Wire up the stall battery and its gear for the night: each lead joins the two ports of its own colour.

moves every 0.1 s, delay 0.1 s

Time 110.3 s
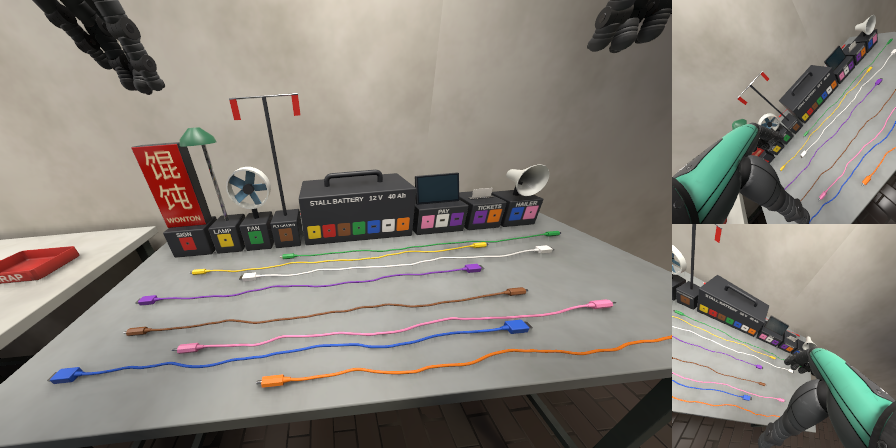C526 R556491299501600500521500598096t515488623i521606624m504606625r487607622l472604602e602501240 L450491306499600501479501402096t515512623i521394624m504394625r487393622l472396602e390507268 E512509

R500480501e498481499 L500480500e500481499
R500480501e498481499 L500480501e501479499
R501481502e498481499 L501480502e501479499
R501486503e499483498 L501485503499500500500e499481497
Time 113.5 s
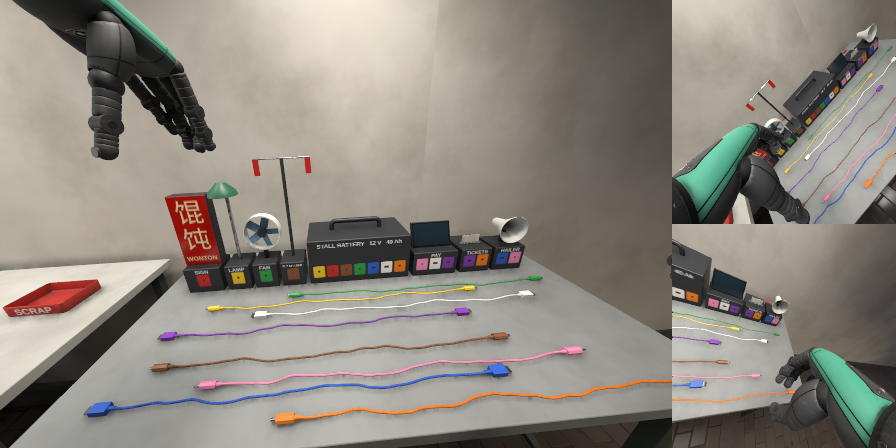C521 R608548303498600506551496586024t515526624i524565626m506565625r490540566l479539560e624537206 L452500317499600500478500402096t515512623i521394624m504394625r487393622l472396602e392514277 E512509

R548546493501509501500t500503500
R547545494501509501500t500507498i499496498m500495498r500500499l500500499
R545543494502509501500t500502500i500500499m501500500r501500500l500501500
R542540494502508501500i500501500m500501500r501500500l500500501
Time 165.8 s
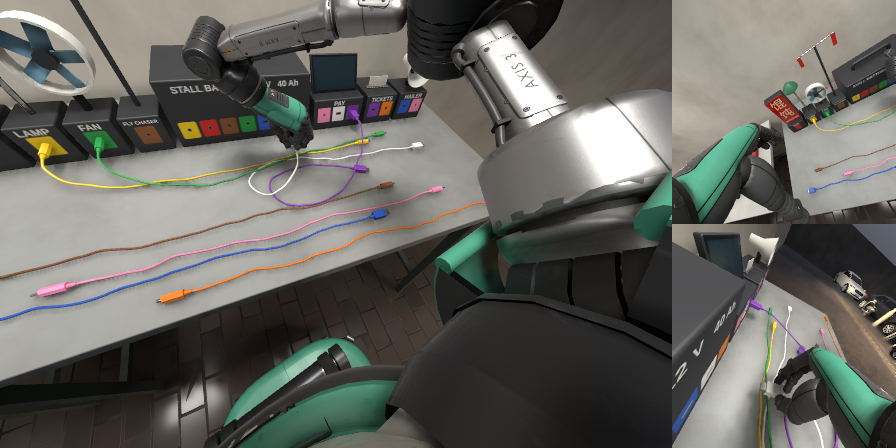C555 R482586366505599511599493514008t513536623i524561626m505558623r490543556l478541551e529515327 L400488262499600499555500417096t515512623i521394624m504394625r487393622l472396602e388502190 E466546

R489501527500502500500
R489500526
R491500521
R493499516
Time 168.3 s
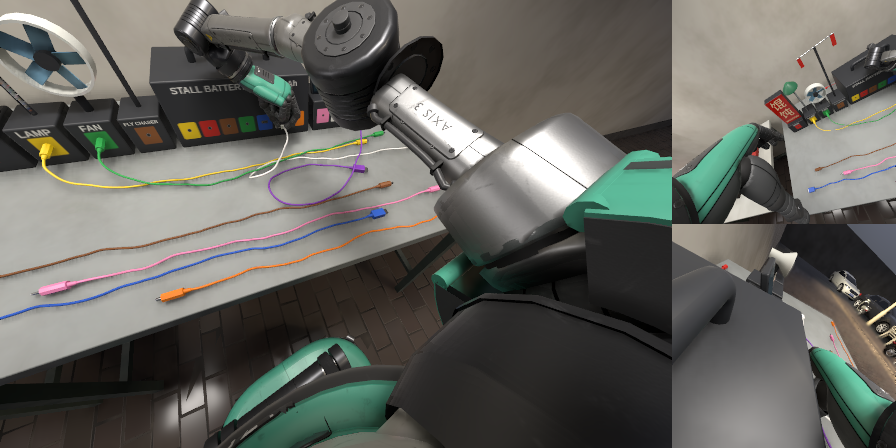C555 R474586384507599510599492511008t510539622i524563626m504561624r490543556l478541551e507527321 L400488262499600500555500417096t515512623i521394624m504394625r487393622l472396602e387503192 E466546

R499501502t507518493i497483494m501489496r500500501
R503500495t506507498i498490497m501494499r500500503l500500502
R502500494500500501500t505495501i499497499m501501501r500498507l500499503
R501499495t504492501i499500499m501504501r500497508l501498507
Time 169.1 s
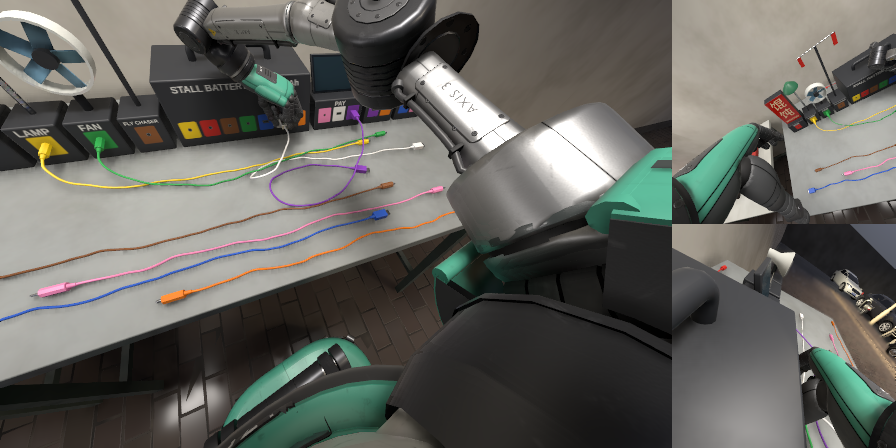C555 R476583379506599512599493511020t515529624i523564626m506564626r490540565l479539559e517519324 L400488262499600499555500417096t515512623i521394624m504394625r487393622l472396602e388502190 E466546

R492479456499488500500m500499499
R478486445499479500500e511473497
R467493441499474499500
R461498442499472499500
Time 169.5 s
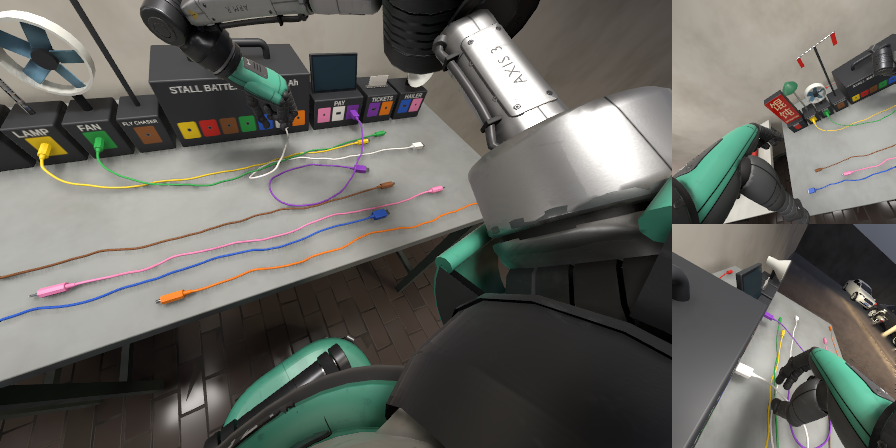C555 R470575361503599512594493532019t515530625i524564625m506564625r490540566l479539559e522508323 L400488262499600499555500417096t515512623i521394624m504394625r487393622l472396602e387502190 E466546

R459502443499471500500
R459502444499470500500
R460502444499471500500
R459501444499471500500
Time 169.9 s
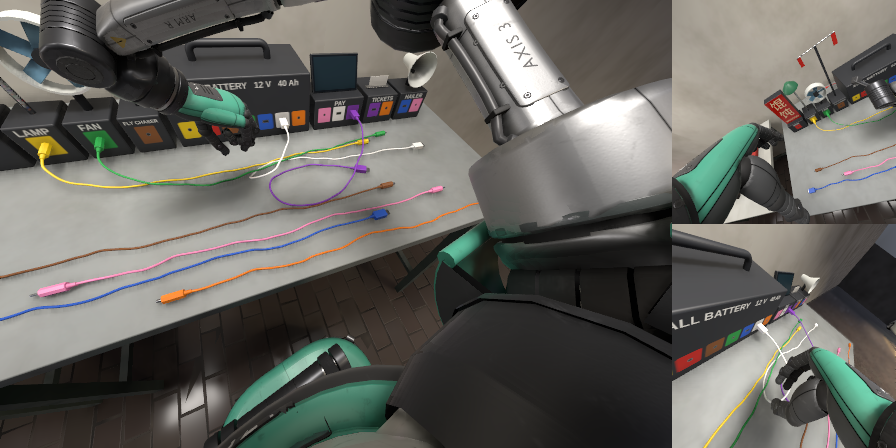C555 R453576337499599512573493568019t515530625i524564625m506563625r490540566l479539559e514505318 L400488262499600499555500417096t515512623i521394624m504394625r487393622l472396602e388502190 E466546

R459501444499471500500
R459502444499471500500
R459502445499471500500
R460502444499470500500e475510485
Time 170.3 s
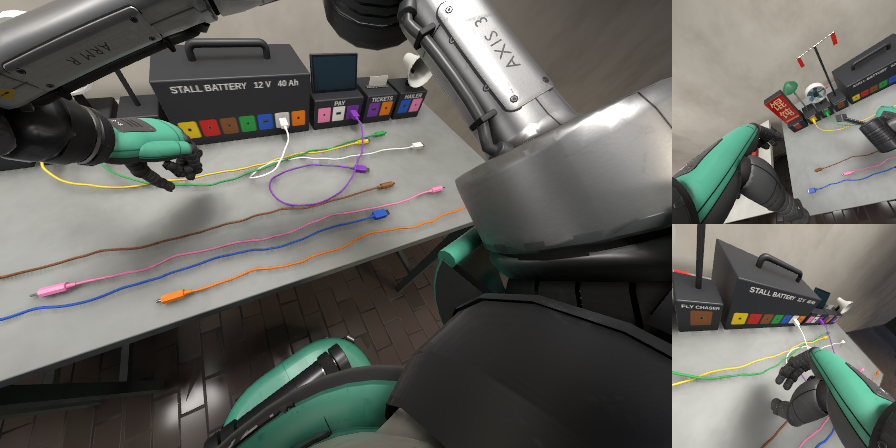C555 R436576314495599509539493592019t515530625i524564625m506563625r490540566l479539559e503504311 L400488262499600499555500417096t515512623i521394624m504394625r487393622l472396602e388502190 E466546

R459503444499470500500e476524489
R460505446499470500500e476537492
R463510451499469501500e480541494
R467517457499469501500e486542496
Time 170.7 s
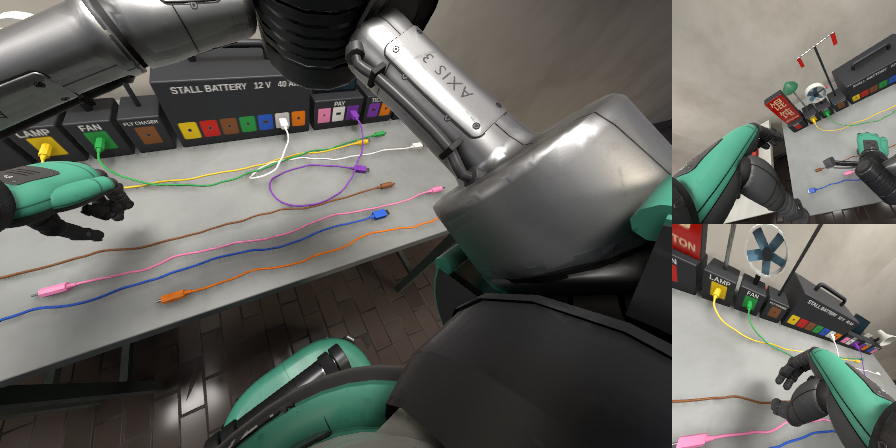C555 R419578291493600505497494600019t515530625i524564625m506563625r490540566l479539559e494517306 L400489262499600499555500417096t515512623i521394624m504394625r487393622l472396602e388503191 E466546

R475521468499473501500e492536498
R484520480499479501500e497528500
R493513491499488501500e500516502
Re501506502
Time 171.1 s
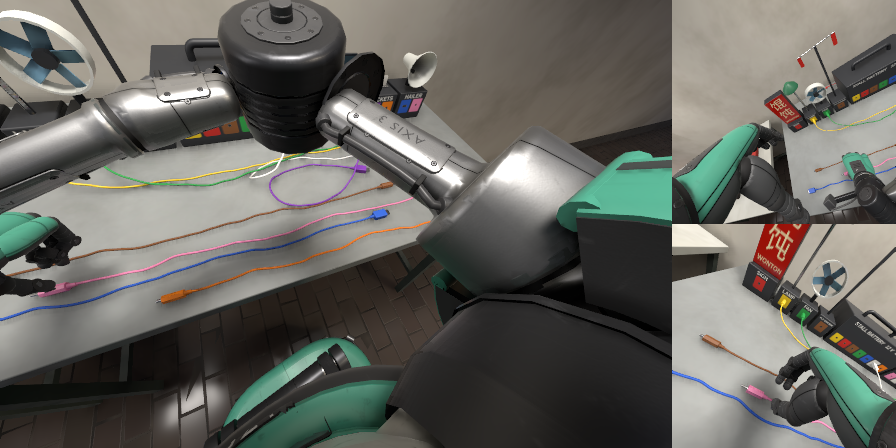C555 R410586278492600501462496592019t515530625i524564625m506563625r490540566l479539559e491528306 L400489262499600499555500417096t515512623i521394624m504394625r487393622l472396602e388503190 E466546

hold
hold
hold
R496509501501502501500e497512497
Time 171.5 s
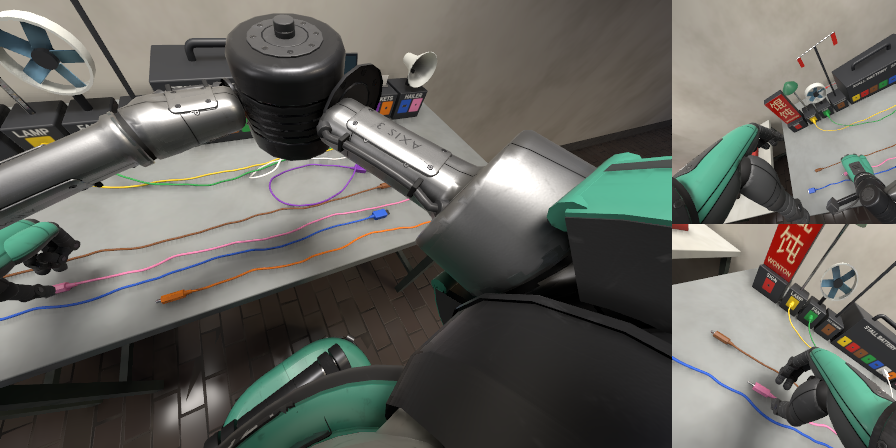C555 R409586278491600501461496592019t515530625i524564625m506563625r490540566l479539559e491529306 L400488262499600499555500417096t515512623i521394624m504394625r487393622l472396602e388502190 E466546

R493517501501503501500e495523494
R493521500e495527493
R494517501500502500500e498523495
R497514501e499516496
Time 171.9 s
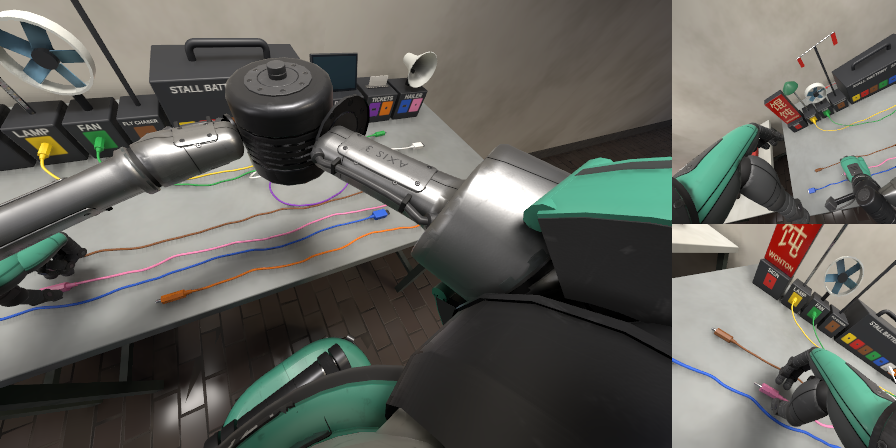C555 R407593278490600502464495593019t515530625i524564625m506563625r490540566l479539559e490538304 L400488262499600499555500417096t515512623i521394624m504394625r487393622l472396602e388502190 E466546

R499510500e500509498
R500506500
Rt501501499
hold
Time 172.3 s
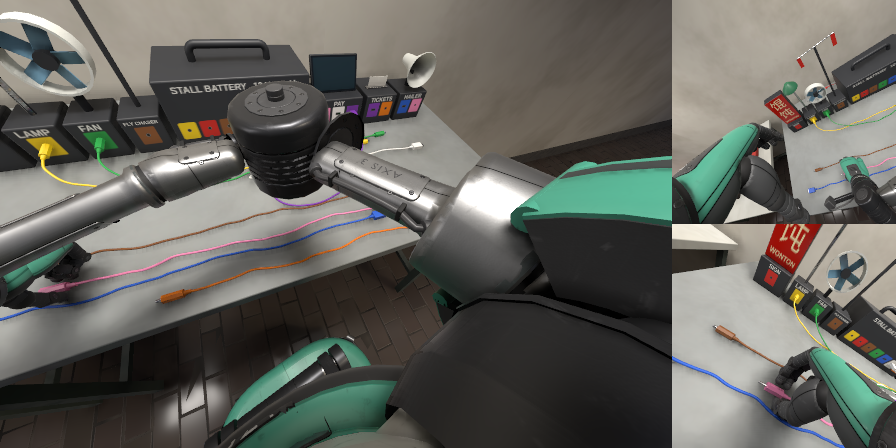C555 R406595278490599502465495593018t515531624i524564625m506563625r490540566l479539559e489540303 L400488262499600500555500417096t515512623i521394624m504394625r487393622l472396602e387503191 E466546

Rt501499500
Rt501502500i500498500m500498500
Rt501503500i500496500m500496500
Rm500496500
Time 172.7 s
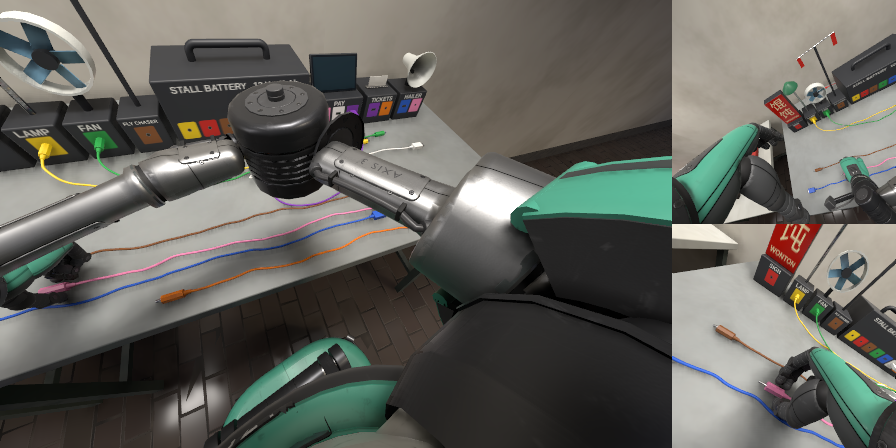C555 R406595278490599501465495593016t514531624i524562625m506562625r490540566l479539559e489540303 L400488262499600500555500417096t515512623i521394624m504394625r487393622l472396602e387503191 E466546

Rt501504500i500496500m500495500
Ri500496500m500495500
Ri500496500
Rt501505500i500496500m500495500
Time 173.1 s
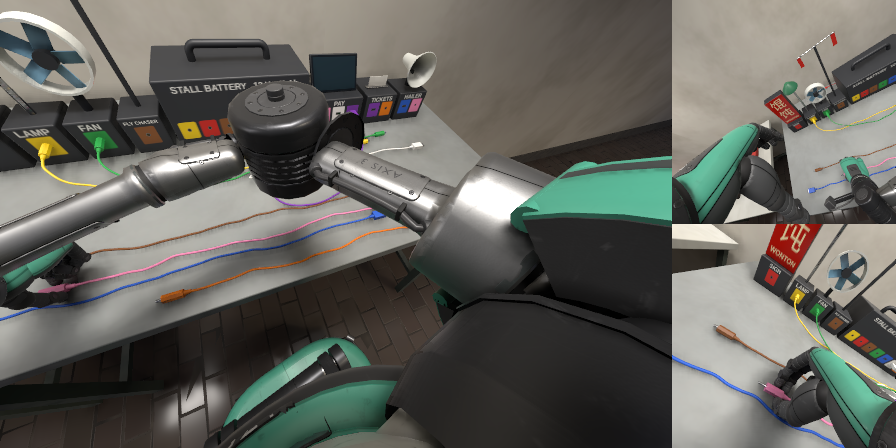C555 R406595278490599501465495593011t514531624i524558625m506557625r490540566l479539559e489540303 L400488262499600500555500417096t515512623i521394624m504394625r487393622l472396602e387503191 E466546

Rt501501500i499500500m500499500
Rt501508498i499498499m500497499r500500499l500500499
Rt502516495i499495498m499495497r500500497l500500497
Rt502520493i499492497m499493496
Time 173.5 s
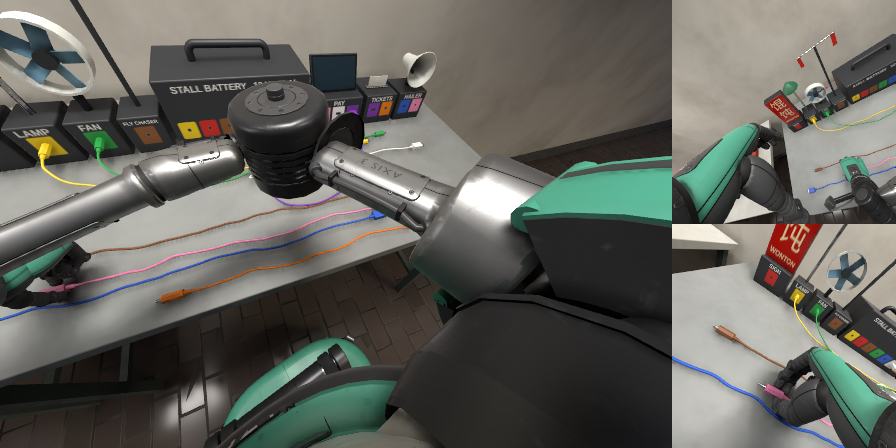C555 R406595278490599501465495593009t515532624i523557625m506555625r490540565l479539558e489540303 L400488262499600500555500417096t515512623i521394624m504394625r487393622l472396602e387503191 E466546

Rr500500497l501500497
Rt502518494i498491497m500492497r500500497l501501498
Rl501501498
Rr500500497l500500498
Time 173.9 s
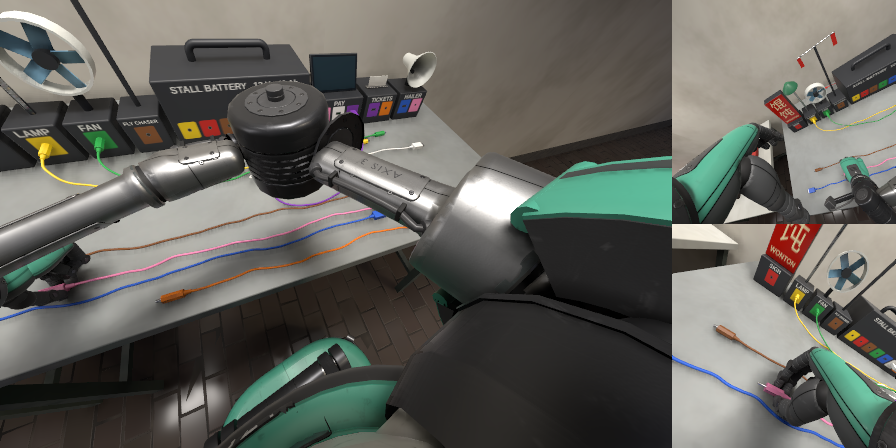C555 R406595278490599502465495593007t515534624i523556625m506554625r490540561l479540555e489540303 L400488262499600500555500417096t515512623i521394624m504394625r487393622l472396602e387503191 E466546

R500503501500501500500m499493497r500500497l500500498
R501493502500505500500
R502481502500510501500r500501498l500501498
R506462504501517502500t502518494m500492496
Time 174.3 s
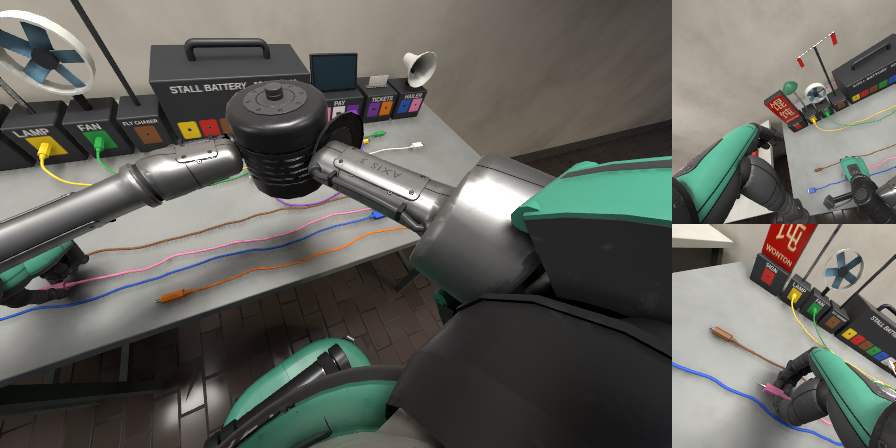C555 R407592279490599502471495596007t515534624i523557625m505555625r490540558l479540553e489539302 L400488262499600499555500417096t515512623i521394624m504394625r487393622l472396602e388502190 E466546

R513451508501523502500e496470497
R526451518500527502500r499501499l500501499e505456506
R538459529500529503500e515451515
R547470538500529502500e526455522
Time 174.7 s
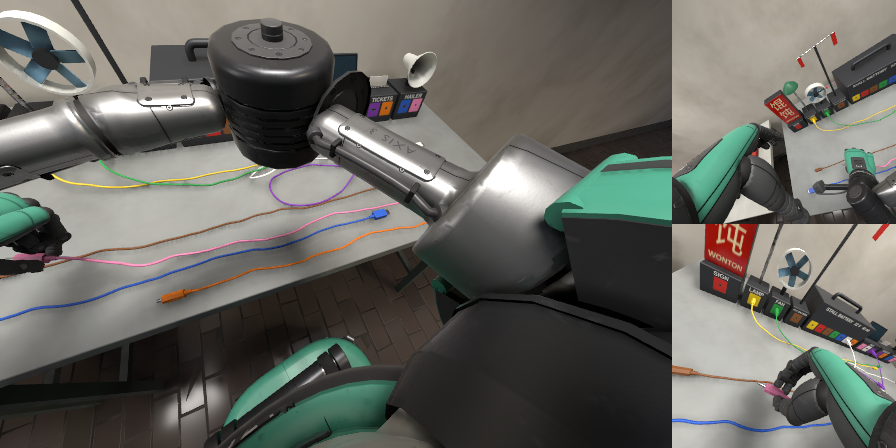C555 R416573286487599507507494600007t515534624i523557625m506555625r490541557l478542551e491524305 L400489262499600500555500417096t515512623i521394624m504394625r487393622l472396602e388503191 E466546

R552481542500527502500r500501499e532465525
R554485544500526501500e537464523
R555488543500525501500e542459519 Le500500500
R555489543500524501500e545454512
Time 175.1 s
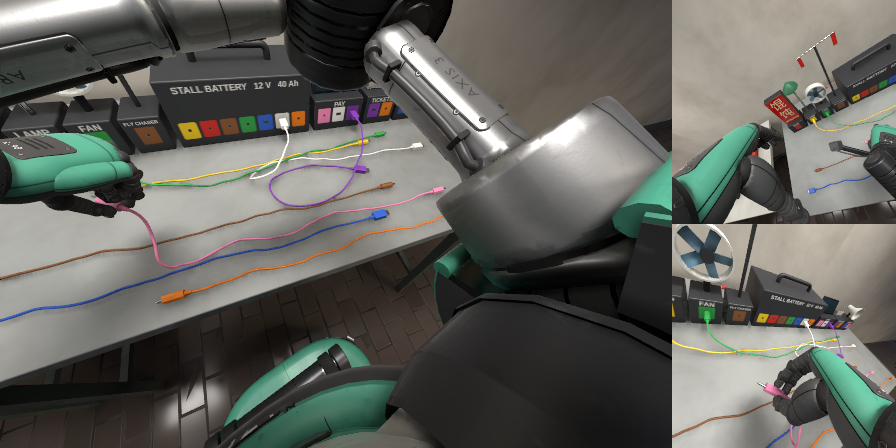C555 R437567304487598512543495590007t515534624i523557625m506555625r490542556l478542551e506508314 L400489262499600499555500417096t515512623i521394624m504394625r487393622l472396602e388503190 E466546

R555493544499522501500e545455505
R555498544499520500500e545458500
R555503544499518499500e543469500
R555507544499516498500e543487507
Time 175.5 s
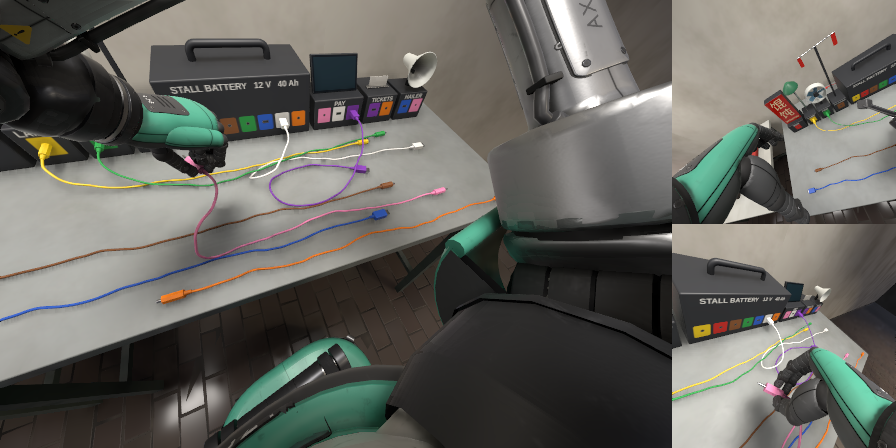C555 R460566322490598515566496575007t515534624i523557625m506555625r490542556l478542551e524492316 L400489262499600500555500417096t515512623i521394624m504394625r487393622l472396602e388503190 E466546

R554510544498515498500e543501513
R553511544498515499500e544506513
R553511544499515499500e543509511
R554511543500514498500e543516511
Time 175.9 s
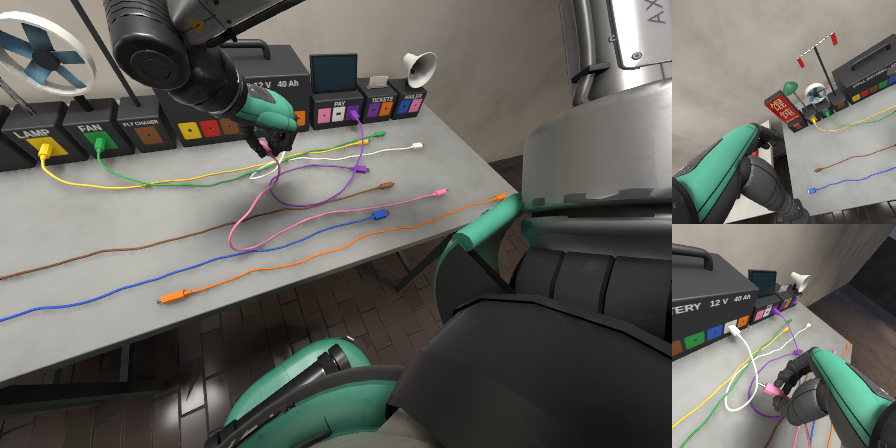C555 R482570340494599514581497559007t515534624i523557625m506555625r490542556l478542551e543493321 L400489262499600499555500417096t515512623i521394624m504394625r487393622l472396602e387503190 E466546

R553511543500514498500
R553511543499514499500
R551512543499515499500
R544517542499516498500
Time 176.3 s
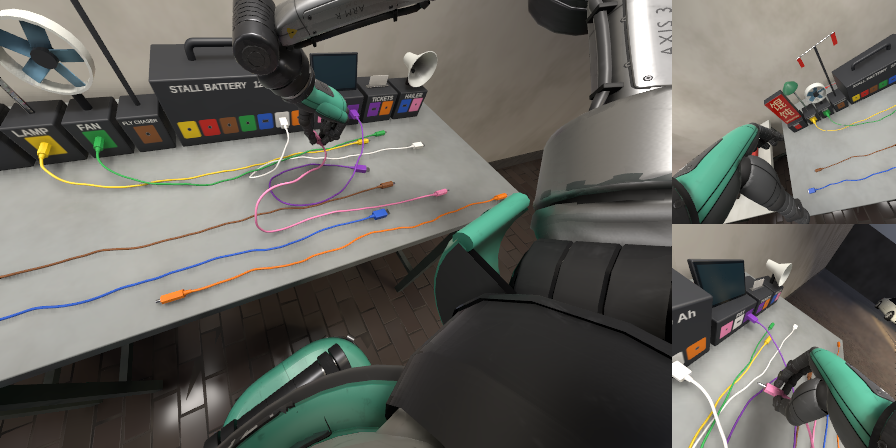C555 R504575358498599513591496542006t515534624i523557625m506555625r490542556l478542551e559500323 L400488262499600500555500417096t515512623i521394624m504394625r487393622l472396602e388502190 E466546

R534524539500516498500
R516525531500512499500e495520509
R501521522500507499500e488518509
R496512511e489509505
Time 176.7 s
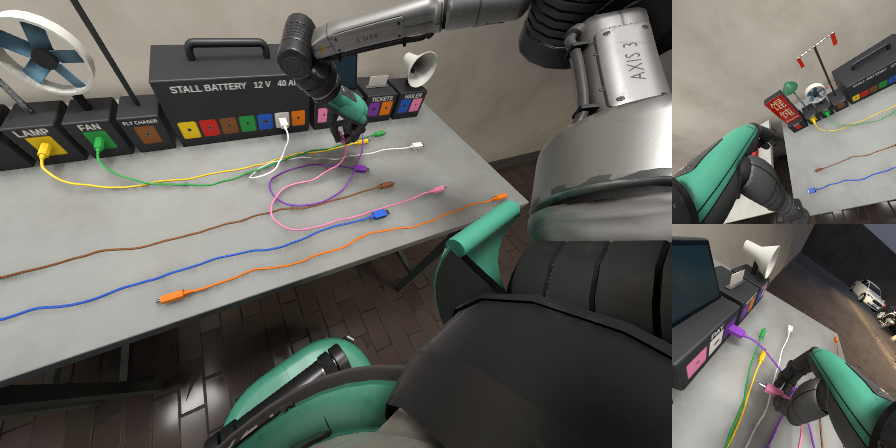C555 R513585371502599512597495525006t515534624i523557625m506555625r490542556l478542551e559509326 L400489262499600499555500417096t515512623i521394624m504394625r487393622l472396602e387503190 E466546

R498504503501501500500
Rt502516495i499492497m499493497r500501499
Rt501513496i499493497m499494497
hold
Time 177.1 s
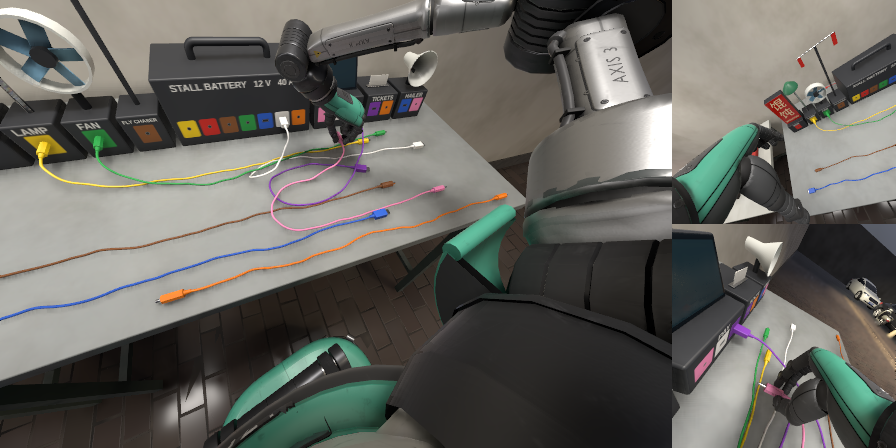C555 R512585372502599512597495524007t515534624i524557625m506555625r490543556l478542551e558508327 L400488262499600499555500417096t515512623i521394624m504394625r487393622l472396602e388502190 E466546

Ri499493498m500494497
hold
hold
R496500509500499500500
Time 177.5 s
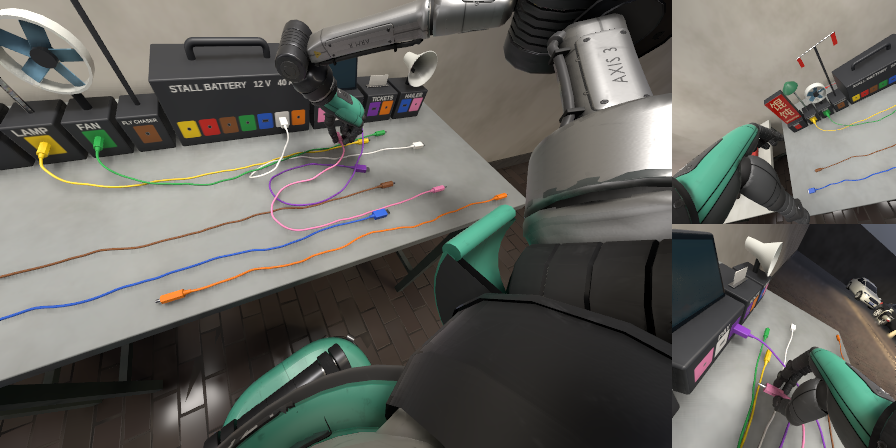C555 R512585372502599512597495524007t515534624i524556626m506555625r490543556l478542551e558508327 L400488262499600499555500417096t515512623i521394624m504394625r487393622l472396602e388502190 E466546

R492500518500498500500
R491500522500497500500
R491500522500496500500
R491500522500496500500
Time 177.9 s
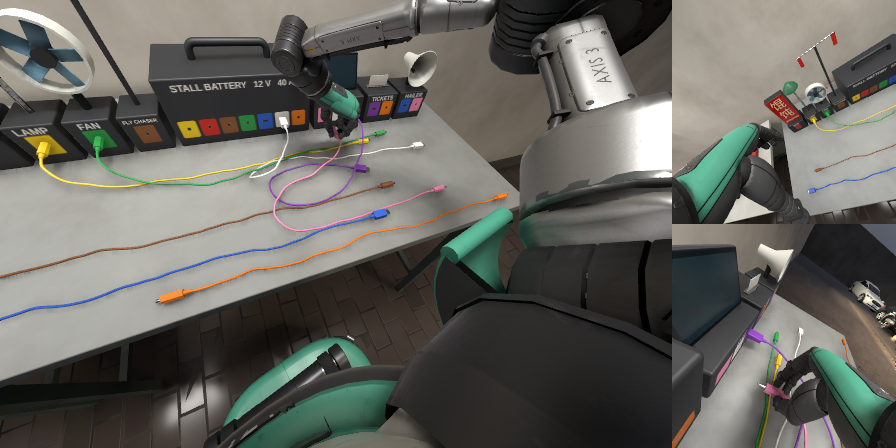C555 R509586380502599512596494528007t515534624i524556626m506555625r490543556l478542551e553510328 L400488262499600499555500417096t515512623i521394624m504394625r487393622l472396602e388502190 E466546

R491500522500497500500
R492500519t502514496i498492497m500493497e490512503
R493499515
R496499512t502516495
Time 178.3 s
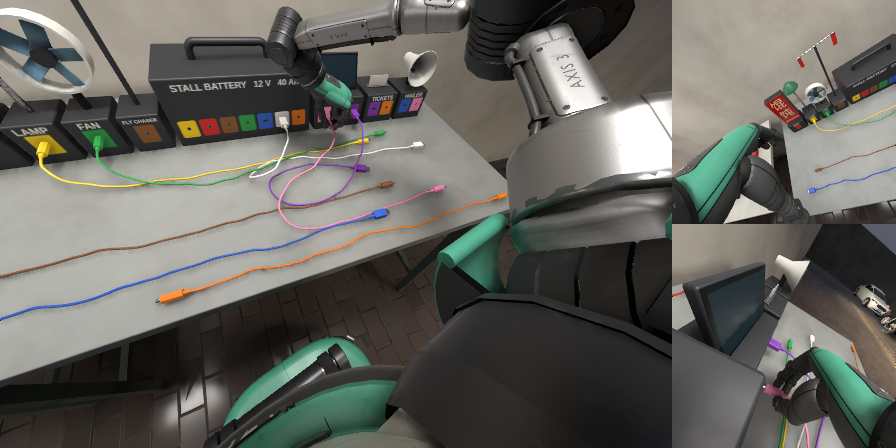C555 R506586388502599511595494530007t515534624i524556626m507555625r490543556l478542551e547513329 L400488262499600499555500417096t515512623i521394624m504394625r487393622l472396602e388502191 E466546

R496498509i498492497m499492496
R498499505
R498498503t501514496m499493497
R498499503t501516495
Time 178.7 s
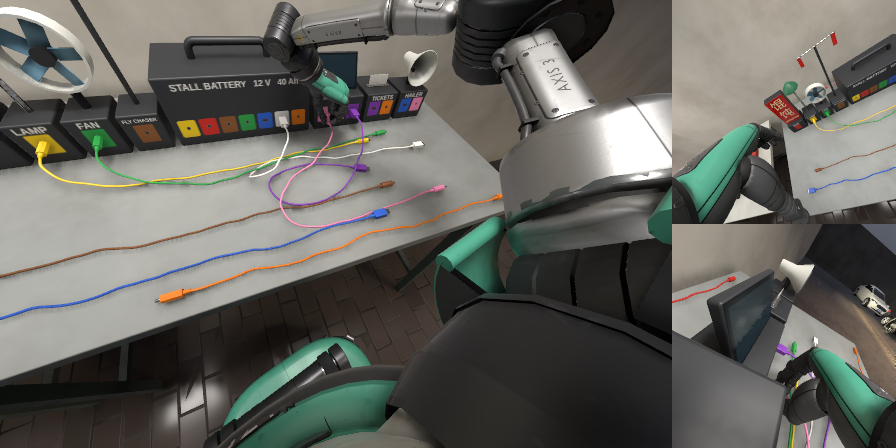C555 R504585390502599512595494530007t515534624i524556626m506555625r490543556l478542551e545514329 L400488262499600500555500417096t515512623i521394624m504394625r487393622l472396602e388502191 E466546

R498500503t502518494i498491496m499492496
Rt502519493i498490496
Rm499491495
hold
hold
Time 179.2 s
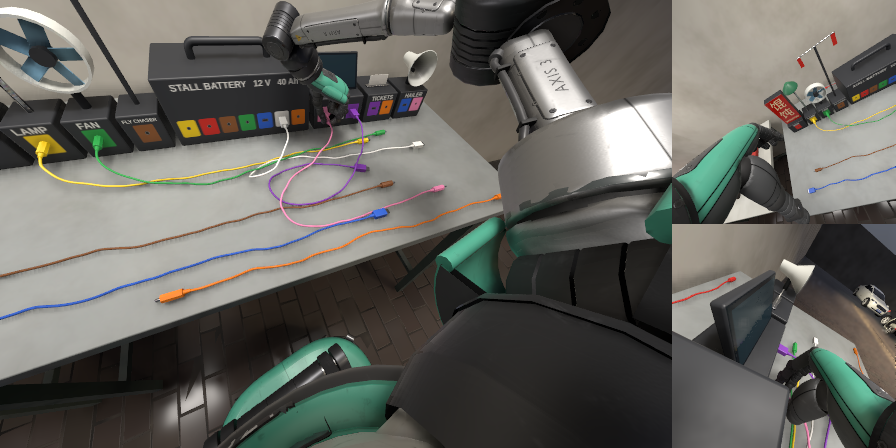C555 R504585391502599512595494530006t514534624i524556625m505554625r490543556l478542551e545514329 L400488262499600500555500417096t515512623i521394624m504394625r487393622l472396602e388502191 E466546

R497499504t503524491i497487495m500489494
R496499506t503525490m500488494
R495500508
R494500508t503525490i497486495
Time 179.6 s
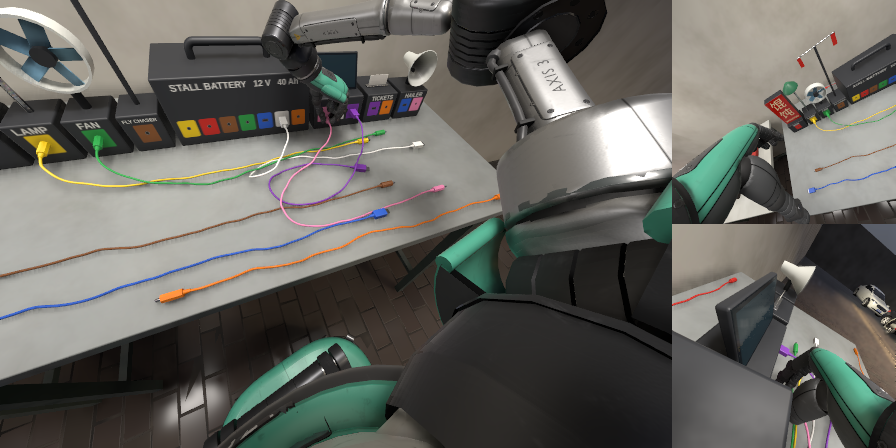C555 R504585392503599511595494530006t514535624i524557626m506554625r490543556l478542551e543515329 L400488262499600500555500417096t515512623i521394624m504394625r487393622l472396602e388502191 E466546

R493500509
R493500510501499501500
hold
R494500506
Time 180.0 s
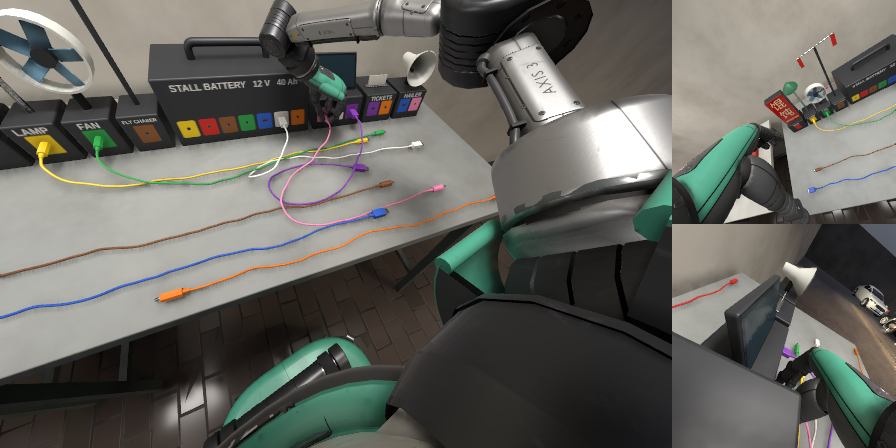C555 R503585394503599511595494530006t513535624i524557626m506555626r490543556l478542551e541516330 L400488262499600500555500417096t515512623i521394624m504394625r487393622l472396602e387502191 E466546

hold
hold
R498501501t503519493i498489496m500490495
R501501496t501506499i499496499m500496499
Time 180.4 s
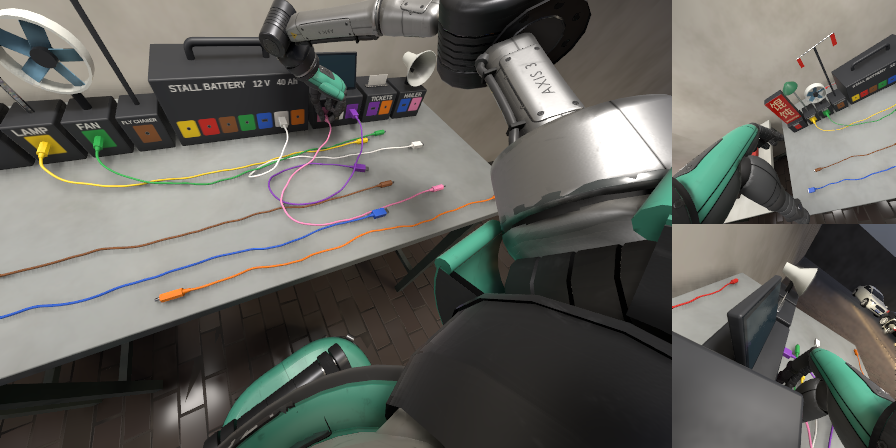C555 R503585394503599512595494530006t514536624i524557626m506555626r490543556l478542551e541515330 L400488262499600500555500417096t515512623i521394624m504394625r487393622l472396602e387502191 E466546

R501501496t500499500i500501500m500501500
R500500496t499499500i500501500
R501495496t499498499i500501499m500502499
R502489494t499498499i499501499m500502499
